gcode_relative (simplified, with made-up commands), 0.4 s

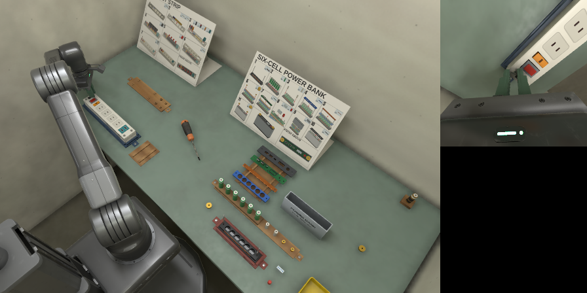R 339 643 878, 0 0 -100, -66 -75 0, 13. Base. Camera 31 -435 1944, 39 38 -84, 70 -72 1

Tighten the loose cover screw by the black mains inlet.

G91 G1 X-0.6 Y0.6 Z-0.4 A0.0 B0.0 C13.0 S12.8
